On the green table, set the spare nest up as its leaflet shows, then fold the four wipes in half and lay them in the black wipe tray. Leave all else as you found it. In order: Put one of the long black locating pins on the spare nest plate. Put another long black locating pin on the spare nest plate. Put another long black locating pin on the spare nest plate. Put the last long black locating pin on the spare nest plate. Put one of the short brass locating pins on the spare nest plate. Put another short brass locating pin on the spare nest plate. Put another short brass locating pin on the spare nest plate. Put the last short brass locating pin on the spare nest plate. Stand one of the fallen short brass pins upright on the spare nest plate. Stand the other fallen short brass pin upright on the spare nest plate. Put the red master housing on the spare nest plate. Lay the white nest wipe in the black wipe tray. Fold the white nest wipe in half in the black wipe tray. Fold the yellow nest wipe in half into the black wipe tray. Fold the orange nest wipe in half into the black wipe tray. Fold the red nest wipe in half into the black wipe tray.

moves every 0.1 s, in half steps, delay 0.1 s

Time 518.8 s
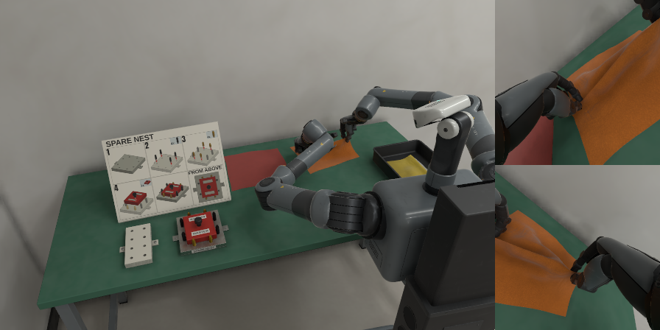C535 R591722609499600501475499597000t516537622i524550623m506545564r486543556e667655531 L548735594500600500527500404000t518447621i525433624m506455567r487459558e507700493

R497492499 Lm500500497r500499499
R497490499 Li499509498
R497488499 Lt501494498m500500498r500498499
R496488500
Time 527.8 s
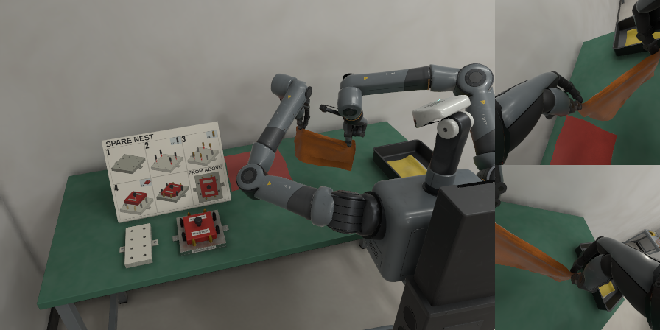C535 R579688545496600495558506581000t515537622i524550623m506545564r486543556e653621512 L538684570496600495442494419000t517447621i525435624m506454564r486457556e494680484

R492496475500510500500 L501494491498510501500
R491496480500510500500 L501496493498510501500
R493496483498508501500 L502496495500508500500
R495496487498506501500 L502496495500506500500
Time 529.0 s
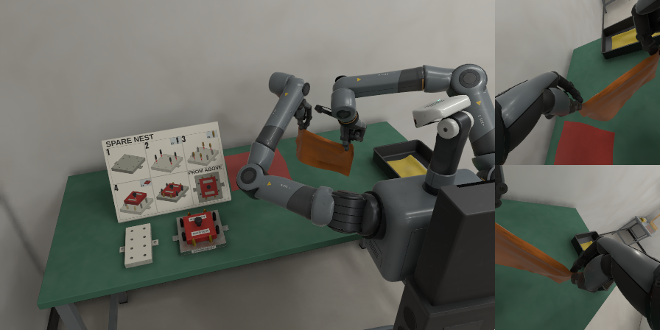C535 R576687537495600495568507573000t515537622i524550623m506545564r486543556e648620510 L539682567495600495432493427000t517447621i525435624m506454564r486457556e494680484

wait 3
L502498499 B500500497
B498500487
L502500499 B497500473
L504500500500502500500 B495500458
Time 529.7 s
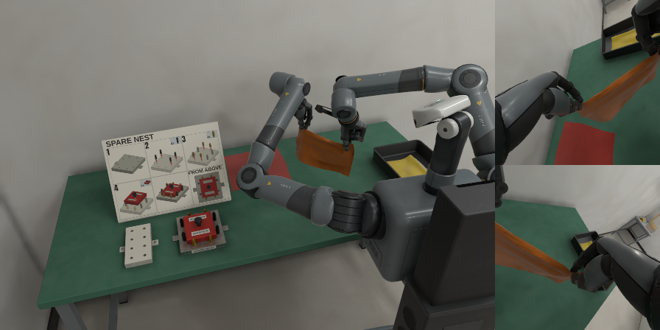C535 R578687537495600495570507571000t515537622i524550623m506545564r486543556e651620508 L541682568496600495431493428000t517447621i525435624m506454564r486457556e496680487

R506500500 B494500446
B493500437
L504498498 B492501431
R502498499 B491501427
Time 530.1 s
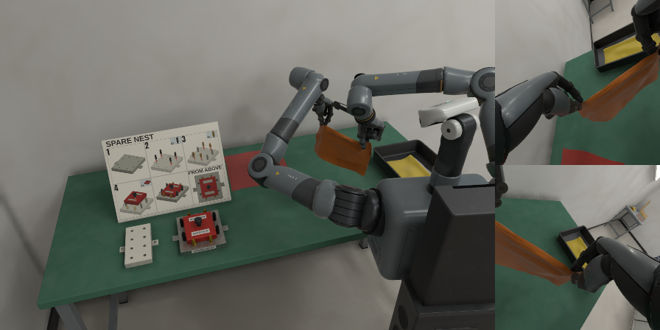C535 R594687538495600496579507561000t515537622i524550623m506545564r486543556e661620500 L562682575495600496421493439000t517447621i525436624m506454564r486457556e505680499

R502498499 L502498499 B491501425
B492501426
B492501430
B492501437
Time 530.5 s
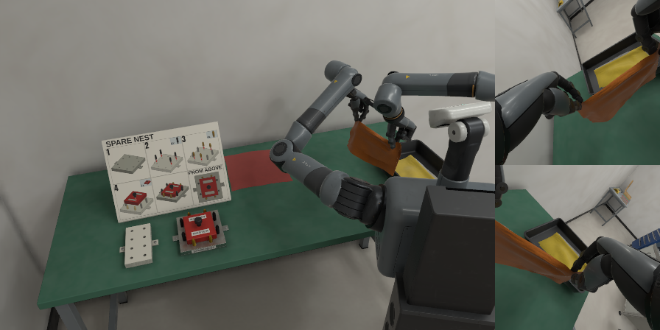C535 R622687535494600497592507539000t515537622i524550623m506545564r486543556e679620479 L601682578494600497408493461000t516447621i525436624m506454564r486457556e528680522

B493500447
B495500459
R496500500 L496500500 B497500471
B498500485
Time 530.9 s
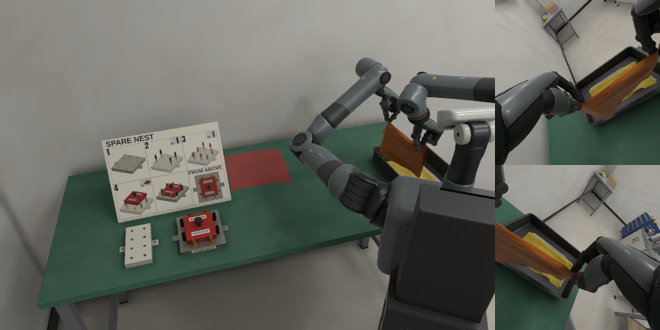C535 R637687530493600498596507526000t515537622i524550623m506545564r486543556e684620469 L622682575493600498404493474000t516447621i525436624m506454564r486457556e540680528

R496500502 L494502502
L496500500
hold
hold
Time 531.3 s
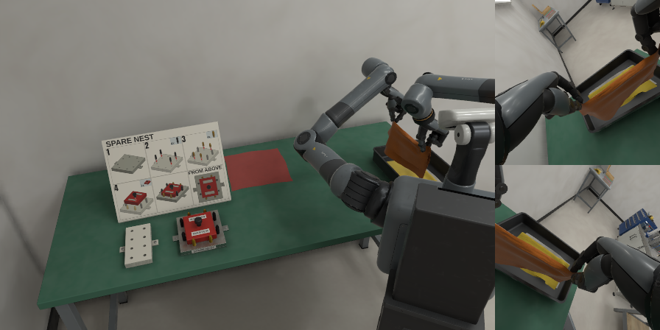C535 R639687529493600498597507523000t515537622i524550623m506545564r486543556e685620467 L625682575493600498403493477000t516447621i525436624m506454564r486457556e542680530

hold
hold
hold
hold
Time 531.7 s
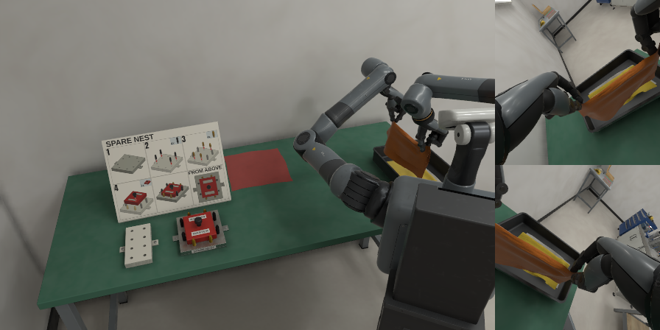C535 R639687529493600498597507524000t515537622i524550623m506545564r486543556e685620467 L625682575494600498403493477000t516447621i525436624m506454564r486457556e542680530

hold
hold
hold
hold
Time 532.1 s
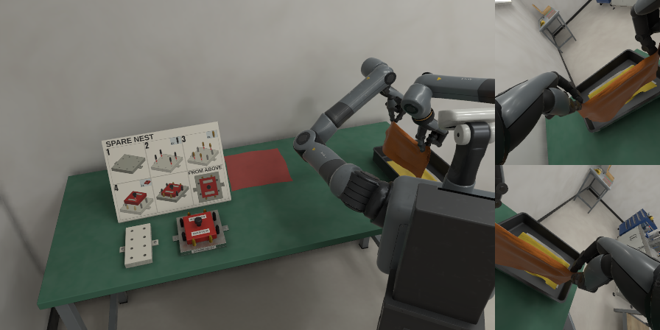C535 R639687529493600498597507524000t515537622i524550623m506545564r486543556e685620467 L625682575494600498403493477000t516447621i525436624m506454564r486457556e542680530

hold
hold
hold
hold
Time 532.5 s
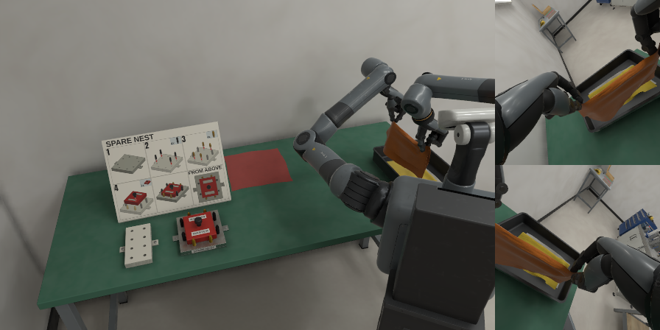C535 R639687529493600498597507524000t515537622i524550623m506545564r486543556e685620467 L625682575494600498403493477000t516447621i525436624m506454564r486457556e542680530

L502500499
R502502499 L503502501
R504502500 L504502500
R506504500 L509504501
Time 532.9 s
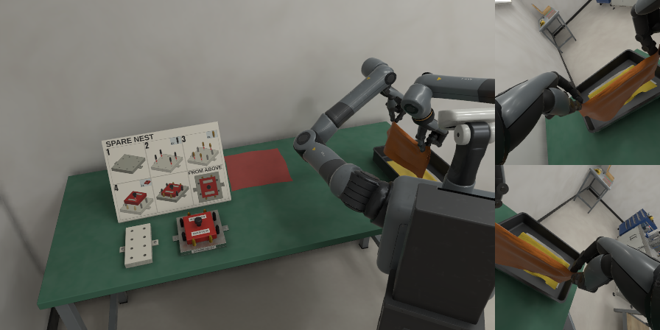C535 R640687529493600498597507524000t515537622i524550623m506545564r486543556e685620467 L625682575494600498403493477000t516447621i525436624m506454564r486457556e542680530

R508506499 L512506502
R508506499 L514508503
R511508500 L516510502
R511510500 L516512502
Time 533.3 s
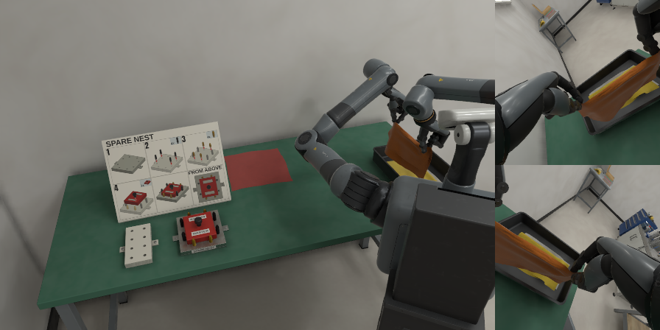C535 R641688529493600498597507524000t515537622i524550623m506545564r486543556e686620467 L627683575494600498403493477000t516447621i525436624m506454564r486457556e544680530

R510512498 L514512503
R510514498 L514514503
R508516499 L512516502
R504516500 L507518501
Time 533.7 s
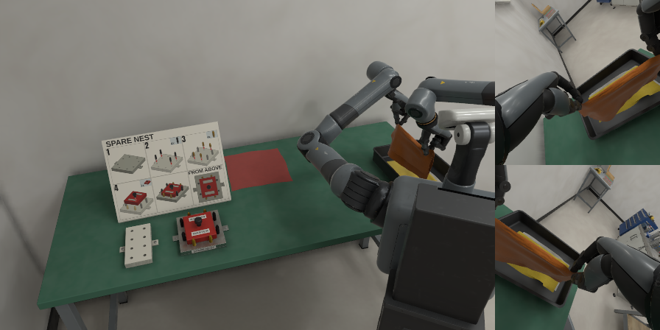C535 R643691528493600498597507524000t515537622i524550623m506545564r486543556e688621467 L631686576494600498403493477000t516447621i525436624m506454564r486457556e546681531

R503518501 L503520501
R500520500 L500520500
R499520498 L500520500
R500520500 L500520500
